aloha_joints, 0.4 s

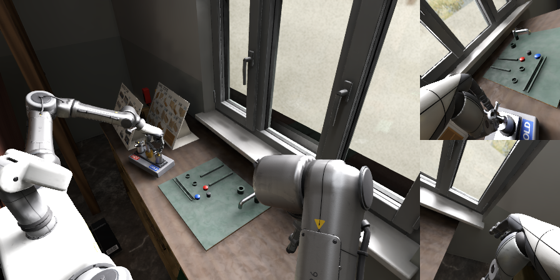R joints 85 109 -45 102 -89 98 -137, 455 -480 1224, 0 1 -100, 88 -48 0, 104, tips 9 -10 133, 25 112 135, 7 113 135, -11 113 131. L joints 104 91 -117 113 110 -29 -8, 604 404 917, -2 -2 -100, -80 60 1, 8, tips 16 -33 134, 17 -66 135, 7 -49 68, -11 -47 60. Torso joints 621. Base. Camera 101 -566 1690, 55 61 -57, 71 -70 -5
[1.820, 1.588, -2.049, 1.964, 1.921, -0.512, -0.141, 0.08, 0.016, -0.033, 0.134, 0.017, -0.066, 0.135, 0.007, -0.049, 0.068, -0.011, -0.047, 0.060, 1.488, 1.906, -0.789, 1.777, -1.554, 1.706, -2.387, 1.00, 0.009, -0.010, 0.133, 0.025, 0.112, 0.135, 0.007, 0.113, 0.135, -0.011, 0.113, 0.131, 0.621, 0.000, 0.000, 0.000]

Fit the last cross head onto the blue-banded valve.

[1.807, 1.583, -2.054, 1.966, 1.909, -0.494, -0.136, 0.00, 0.016, -0.043, 0.131, 0.019, -0.057, 0.133, 0.007, -0.049, 0.068, -0.011, -0.047, 0.060, 1.488, 1.906, -0.789, 1.777, -1.554, 1.706, -2.387, 1.00, 0.009, -0.010, 0.133, 0.025, 0.112, 0.135, 0.007, 0.113, 0.135, -0.011, 0.113, 0.131, 0.621, 0.000, 0.000, 0.000]
